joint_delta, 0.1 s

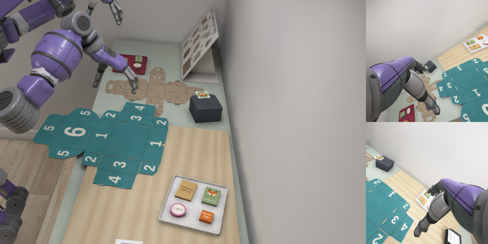R joints 128 39 -67 99 -107 100 -125, 539 -133 381, 0 0 -100, 100 0 0, 96, tips 15 -12 123, 21 106 124, 4 106 125, -13 107 122. L joints 127 49 -49 105 80 -115 48, 463 226 443, 0 0 -100, -100 0 0, 96, tips 15 12 123, 21 -106 124, 4 -106 125, -13 -107 122. Torso joints 444. Base. Camera 634 -1220 1038, 10 81 -58, 99 -5 10

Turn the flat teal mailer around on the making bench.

R501499500501500501501500 L500502501501501500500500 B502530492
